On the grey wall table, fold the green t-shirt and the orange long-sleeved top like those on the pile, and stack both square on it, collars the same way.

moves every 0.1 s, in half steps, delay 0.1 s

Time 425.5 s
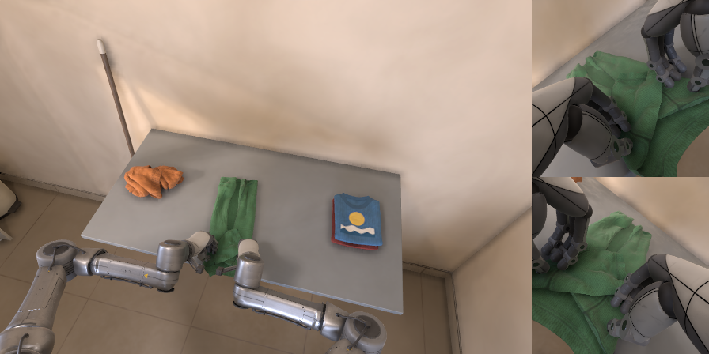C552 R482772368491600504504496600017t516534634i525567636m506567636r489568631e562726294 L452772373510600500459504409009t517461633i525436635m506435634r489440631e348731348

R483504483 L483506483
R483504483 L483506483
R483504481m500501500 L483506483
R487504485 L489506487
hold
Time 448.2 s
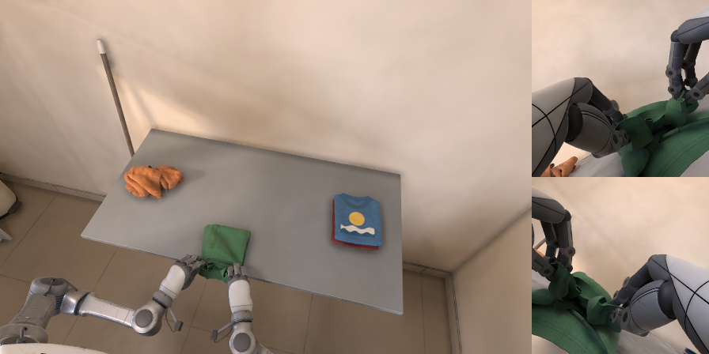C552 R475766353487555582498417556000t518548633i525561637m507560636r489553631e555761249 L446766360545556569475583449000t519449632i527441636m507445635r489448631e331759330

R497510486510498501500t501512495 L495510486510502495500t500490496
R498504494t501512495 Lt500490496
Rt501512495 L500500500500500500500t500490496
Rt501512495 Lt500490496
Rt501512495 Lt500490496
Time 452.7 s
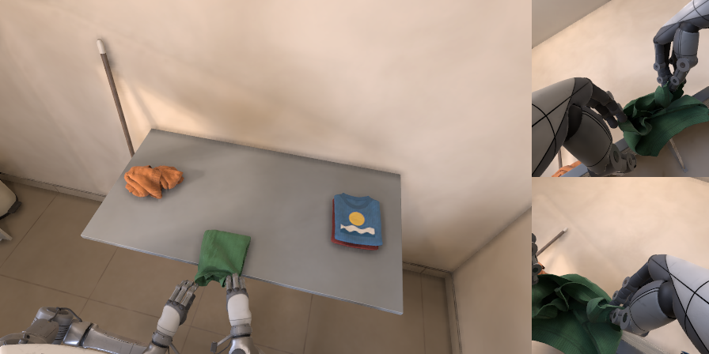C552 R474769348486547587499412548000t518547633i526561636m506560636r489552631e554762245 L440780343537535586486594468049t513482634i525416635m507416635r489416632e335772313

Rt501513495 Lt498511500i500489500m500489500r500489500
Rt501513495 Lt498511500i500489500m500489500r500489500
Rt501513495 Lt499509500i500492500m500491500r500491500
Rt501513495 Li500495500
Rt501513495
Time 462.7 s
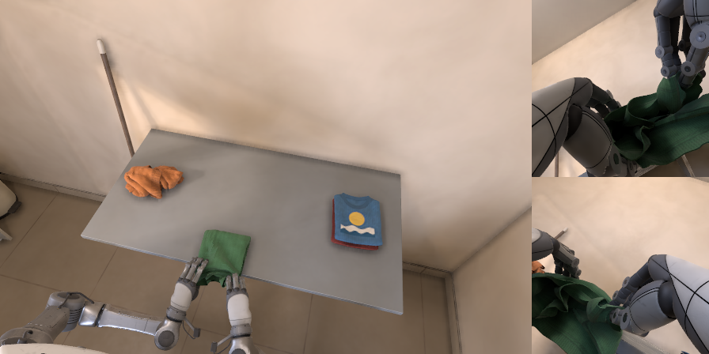C552 R474769348486547587499412547000t518547633i526561636m506560636r489552631e554762245 L448773361538524589491597478054t513485634i525413636m506416635r489416631e342769324

Rt501513495 L496494496500500502500t501496500i500505500m500505500r500505500
Rt501513495 Lt501496500i500505500m500504500r500504500
Rt501513495 L498498498498500500500t501496500i500505500m500505500r500505500
Rt501513495 L498498498498500500500t501496500i500506500m500504500r500504500
Rt501513495 Lt501495500i500506500m500505500r500504500
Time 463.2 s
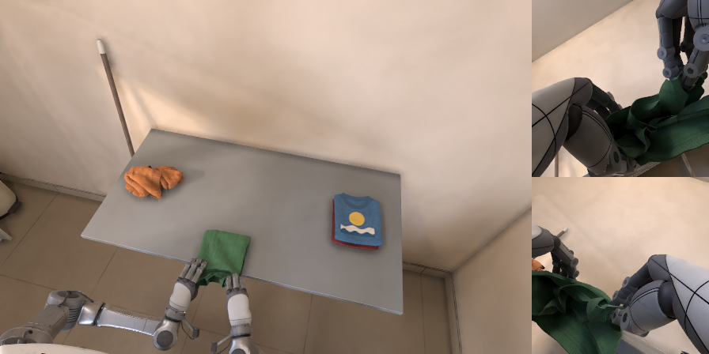C552 R474769348486547587499412547000t518547633i526561636m506560636r489552631e554762245 L447773360538525589490597477042t514480634i525420636m506422635r489422631e342768325

Rt501513495 L496498498i500506500m500504500r500504500
Rt501513495 L496500498498500500500t501495501i500506500m500505500r500504500
Rt501513495 L498502498i500506500m500504500r500504500
Rt501513495 L498502498t501495500i500506500m500505500r500504500
Rt501513495 L498502496t501494500i500505500m500505500r500504500
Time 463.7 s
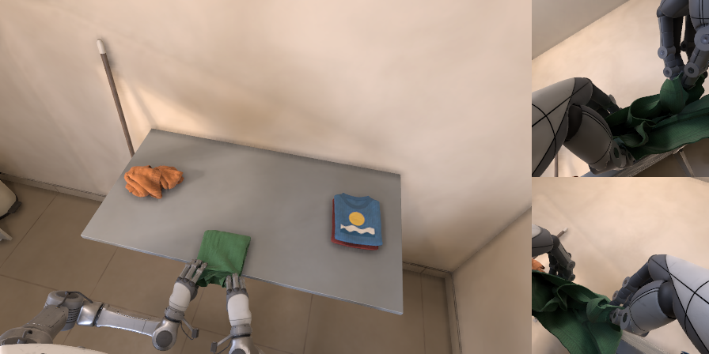C552 R474769348486547587499412547000t518547633i526561636m506560636r489552631e554762245 L447773360538526589490597476027t515473635i525430636m506430636r489429631e341768324

Rt501513495 L498502496498500502500t501494500i500505500m500506500r500504500
Rt501513495 L498502496t501495500i500504500r500504500
Rt501513495 L496502498t501494500i500506500m500505500r500504500
Rt501513495 L496504498t501494500r500504500
Rt501513495 L498504498498500500500t501494499i500506499m500506499r500504500
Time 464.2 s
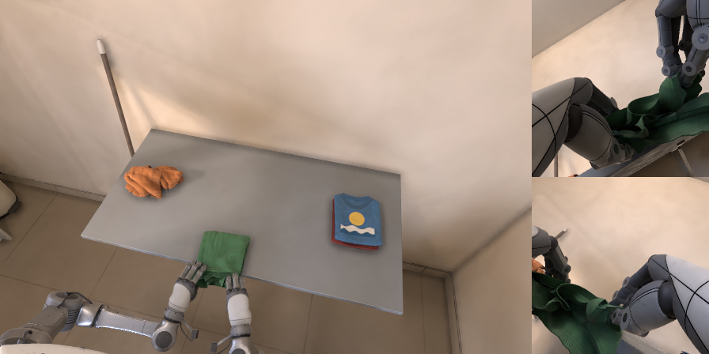C552 R474769348486547587499412547000t518547633i526561636m506560636r489552631e554762245 L447774360537527589489596475013t516466635i525437636m506436636r489435631e341768324

Rt501513495 Lt501494499i500508499m500507499r500504500
Rt501513495 L498500496t501494499r500504500
Rt501513495 Lt501495500i499508499m500507499r500505500
Rt501513495 Lt500499500i499504499m500507499r500505500
Rt501513495 L498500500t501493498i498507498m500504498r500505500
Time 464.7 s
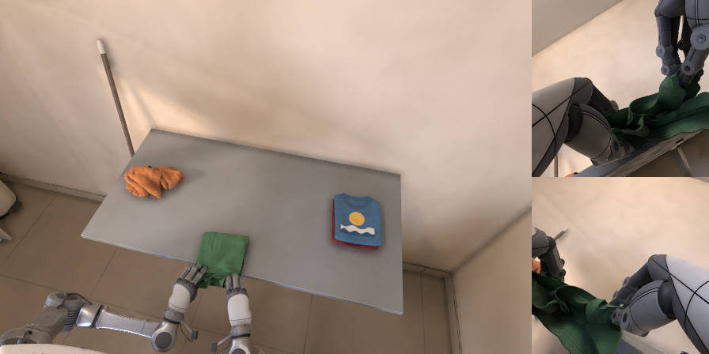C552 R474769348486547587499412547000t518547633i526561636m506560636r489552631e554762245 L447775359537528588489596474009t516465635i526440637m506440637r489442631e341769323

Rt501513495 Lt503477492i496515494m500509495r500507500
Rt501513495 Lt505464485i495522491m499512493
Rt501513495 Lt505461482i494525489m499514493
Rt501513495 Lt505463482i495526488
Rt501513495 Lt505464482
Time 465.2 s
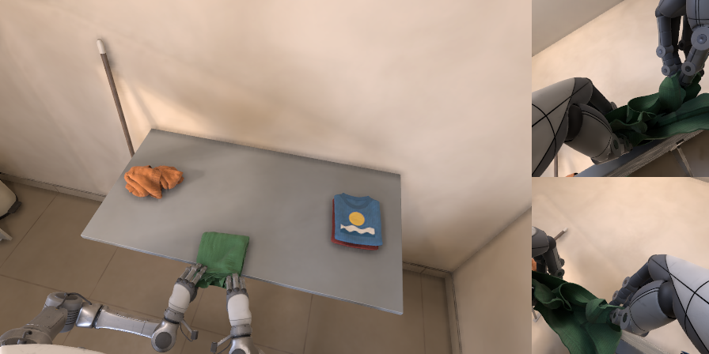C552 R474769348486547587499412547000t518547633i526561636m506560636r489552631e554762245 L447774359538528588489596475004t517460634i526440637m506440637r489448631e341769323

Rt501513495 Lt505464482m499515493
Rt501513495 Lt505464482
Rt501512495 Lt505464482
R498498496t500505498i498493497m500497498r500504500 Lt505463482i494527488
R496498492t499498500i499497498m500499498r500507500 Lt505463482
R497498490502500500500t498490501i499503499m500504499r500511500 Lt505463482i494527488
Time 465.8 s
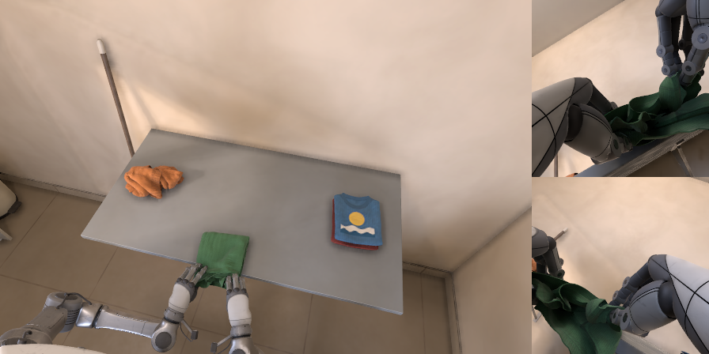C552 R474769348486547587499412547000t518547633i526561636m506560636r489554631e554762245 L447774359538528588489596475004t517460634i525440637m505440637r489448631e341769323

R497498486504500500500t499493502i499500499m500501499r500506500 Lt505463482
R495498482506500498500t498491501i499504500m500504500r500506500 Lt505463482
R491498475t499496500i500502500 Lt505463482
R492500467504502500500t499495500i500506500m500505500r500506500 Lt505463482
R490502461506506500500t500499500i500502500m500501500r500502500 Lt505463482
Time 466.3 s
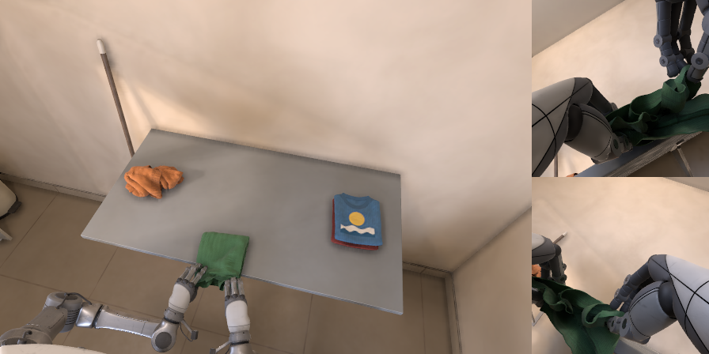C552 R473768342487544589499410544012t516536634i525564635m506565635r489565631e553762241 L447774359538528588489596475004t517460634i526440637m504440637r489448631e341769323

R490506459508508498500t499497500i500504500m500504500r500504500 Lt505463482
R490510461508508498500m500502500r500502500 L498502500498500502500t505463482
R492518467510508499500t499495500i500505500m500506500r500505500 Lt505463482
R493522476510508499500t500498500i500502500m500502500r500502500 Lt505463482
R495526484512510497500t499496500i500504500m500504500r500504500 Lt505463482
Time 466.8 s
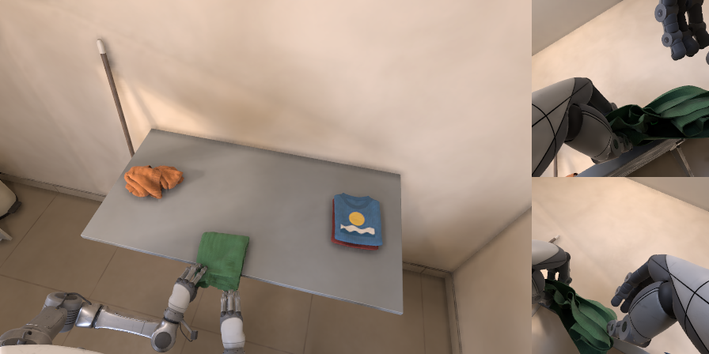C552 R471771334493537593501407537022t515532634i525569635m506570635r489570631e550765235 L447774359538528588489596474004t517460634i526440637m504440637r489448631e341768323

R495524490512510497500t500498500i500502500m500501500r500502500 Lt505463482
R496522494514508499500t499495500i500505500m500505500r500505500 Lt505463482
R496520498514508499500t500498500i500501500m500502500r500502500 Lt505463482
R498516500514510497500t499496500i500504500m500505500r500504500 Lt505463482
R498512502512508497500t500499500i500501500m500501500r500501500 Lt505463482
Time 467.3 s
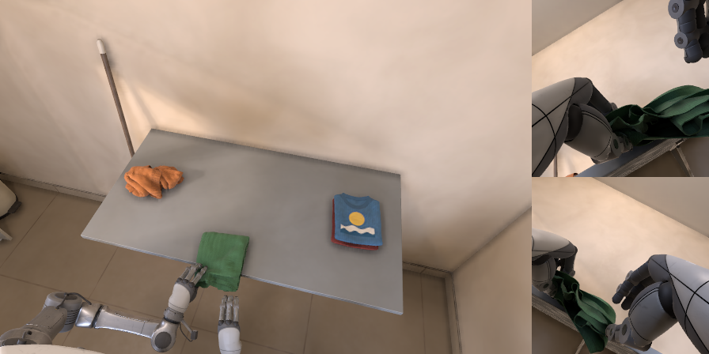C552 R471777332502525597502403525030t515528634i525574635m506574635r489574631e544770234 L447774359538528588489596474004t517460634i526440637m504440637r489448631e341768323

R498506502510504499500t499495500i500505500m500504500r500505500 Lt505463482
R498502502508502498500t499493500i500507500m500507500r500507500 Lt505463482
Rt498490500i500510500m500510500r500510500 Lt505463482
R500500500502500500500t498489500i500511500m500511500r500511500 Lt505463482
Rt498489499i500511500m500511500r500511500 Lt505463482
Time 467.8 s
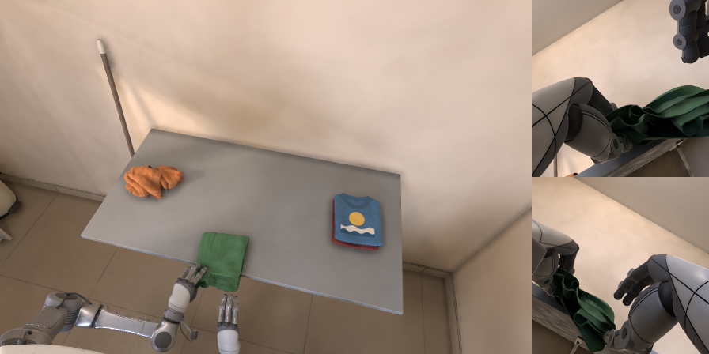C552 R471778333505518598501402518052t513517634i525585635m506585635r489586631e540772236 L447774359538528588489596474004t517460634i526440637m504440637r489448631e341768323

Rt498489499i500511500m500511500r500511500 Lt505463482
Rt498489500i500511500m500511500r500511500 Lt505463482
Rt498489500i500511500m500511500r500511500 Lt505463482
Rt498489500i500511500m500511500r500511500 Lt505463482
Rt498489500i500507501m500511500r500511500 Lt505463482
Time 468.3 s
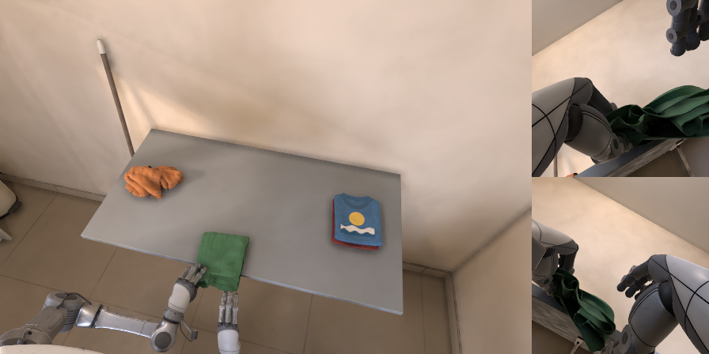C552 R471778333505518598501402518084t511501634i525601635m506601635r489602632e540772236 L447774359538528588489596474004t517460634i526440637m504440637r489448631e341768323

Rt499492500i500507500m500508500r500508500 Lt505463482
Ri500505500m500505500 Lt505463482
Lt505463482
Lt505463482
Lt505463482
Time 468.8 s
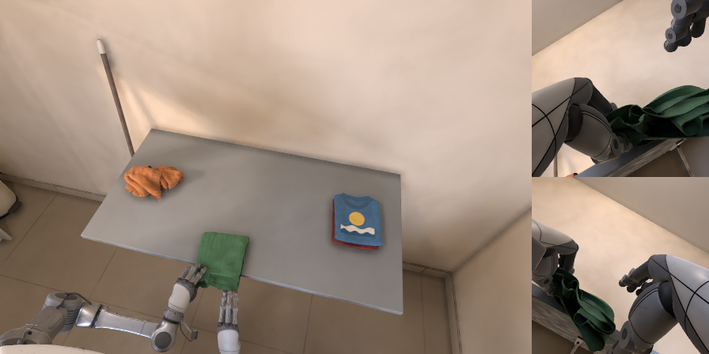C552 R471778333505518598501402518103t509492634i525610636m506611635r489611632e540772236 L447774359538528588489596474004t517460634i526440637m504440637r489448631e341768323

Lt505463482
Lt505463482
R498498500 Lt505463482
Lt505463482
Lt505463482
Lt505463482
Lt505463482
R500500500 Lt505463482
Lt505463482
Lt505463482
Lt505463482
Lt505463482
R500498500t500499500 Lt505463482
R500500508 Lt505463482
R501504520r500501500 Lt505463482
R502506526 Lt505463482
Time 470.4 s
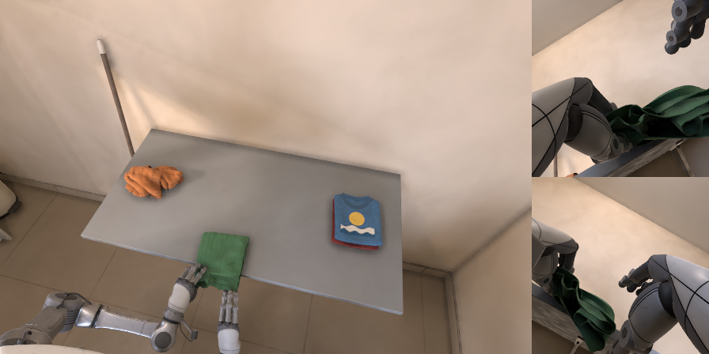C552 R471778334505518598501402518103t509491633i525609636m506611635r489611632e540773237 L447774359538528588489596474004t517460634i526440637m504440637r489448631e341768323

R504506526 Lt505463482
R504502530 Lt505463482
R504500536 Lt505463482
R506498538 Lt505463482
R506498538 Lt505463482
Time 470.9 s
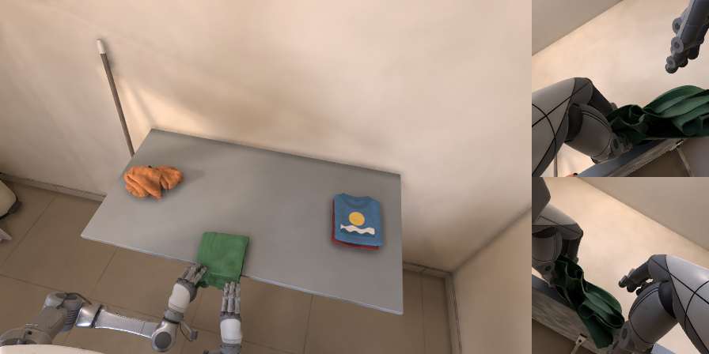C552 R473780343505518598501402518103t509491633i525609636m506611635r489612632e539773243 L447774359538528588489596474004t517460634i526440637m504440637r489448631e341768323

R506500536 Lt505463482
R504500532 Lt505463482
R504498530 Lt505463482
R502498530 Lt505463482
R502498530 Lt505463482
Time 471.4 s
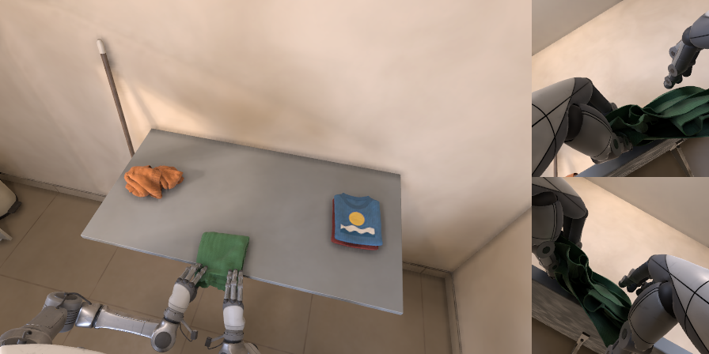C552 R474780352505518598501402518103t509491633i525609636m506611635r489612632e539774248 L447774359538528588489596474004t517460634i526440637m504440637r489448631e341768323

R502500530 Lt505463482
R503500520 Lt505463482
Lt505463482
Lt505463482
Lt505463482
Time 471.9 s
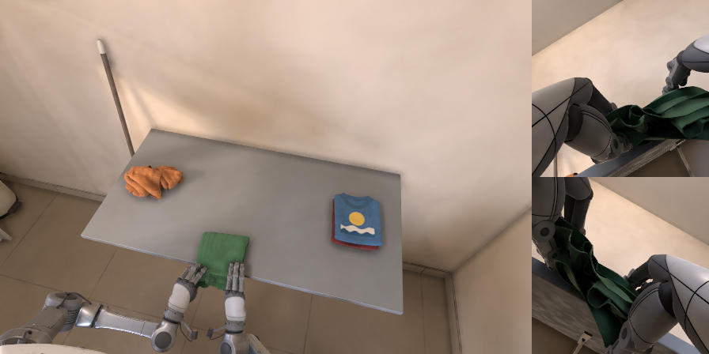C552 R475780358505518598501402518103t509491633i525609636m506611635r489612632e538774253 L447774359538528588489596474004t517460634i526440637m504440637r489448631e341768323

Lt505463482
Lt505463482
Lt505463482
Lt505463482
Lt505463482
Lt505463482
Lt505463482
Lt505463482
R498496500t500503501i500500499m500498500r500498500 Lt505463482
R498492500t500505501i500501500m500499500r500494500 Lt505463482
R496490500498500500500t500514503i500496501m500496500 Lt505463482
R496490498t500502500i500503499m500498500r500500499 Lt505463482
R496490498498500500500t500501499i500501499m500495500r500499500 Lt505463482
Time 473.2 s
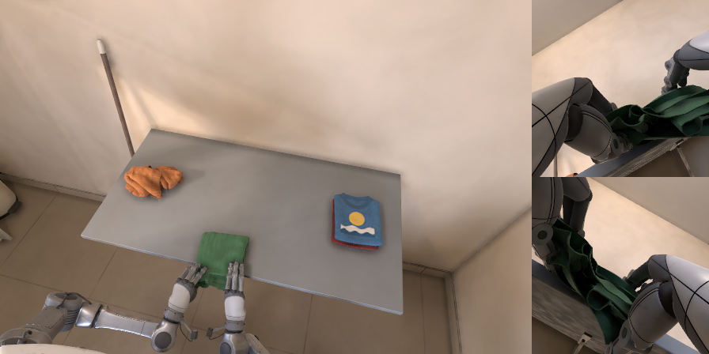C552 R475779358505519598501402519092t510499635i524605637m506608635r489607632e538774253 L447774359538528588489596474004t517460634i526440637m504440637r489448631e341768323

R498490498m500495500r500497500 Lt505463482
R498490498t500500499i500499498r500495500 Lt505463482
R496490496498500500500t501503500i501497498m500495500r500496500 Lt505463482
R496490496t501504500m500495500r500495500 Lt505463482
R496492494t501504500i500499499m500495500r500495500 Lt505463482
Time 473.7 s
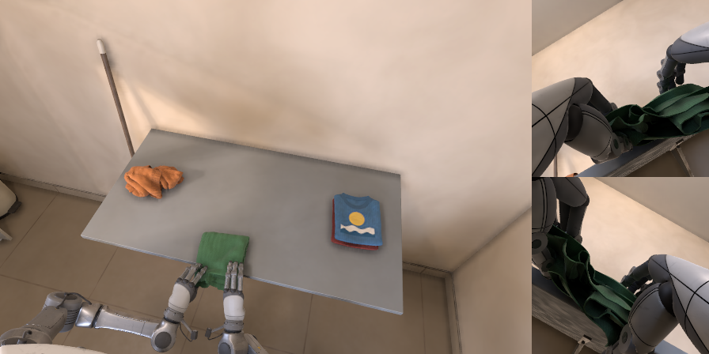C552 R474776357505521598501402521085t510500634i525601635m506601635r489602631e539774251 L447774359538528588489596474004t517460634i526440637m504440637r489448631e341768323

R496492494t501504500i500497500m500495500r500495500 Lt505463482
R496492494498500500500t501504500i500495500m500496500r500495500 Lt505463482
R496494494t501504500i500495500m500495500r500495500 Lt505463482
R496494492t501504500i500495500m500496500r500495500 Lt505463482
R496494492t501504500i500495500m500495500r500495500 Lt505463482
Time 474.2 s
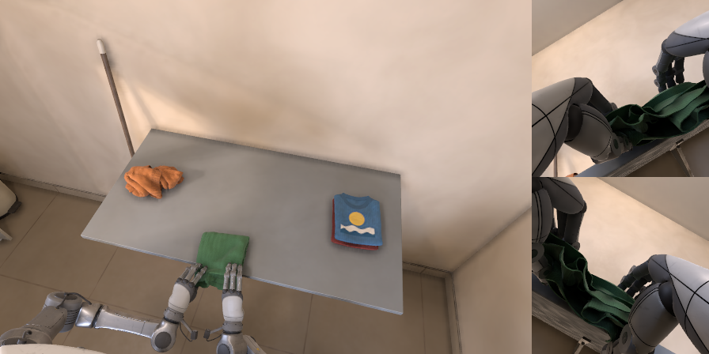C552 R473775356505522597501402522073t511506634i525596635m506593635r489594631e539774250 L447774359538528588489596474004t517460634i526440637m504440637r489448631e341768323

R498494494498500500500t501505500i500495500m500496500r500496500 Lt505463482
R498494496t501505500i500495500m500495500r500495500 Lt505463482
R498494496t501505500i500495500m500496500r500496500 Lt505463482
R500494498t501505500i500495500m500495500r500495500 Lt505463482
R500494498498500500500t501505500i500495500m500496500r500496500 Lt505463482
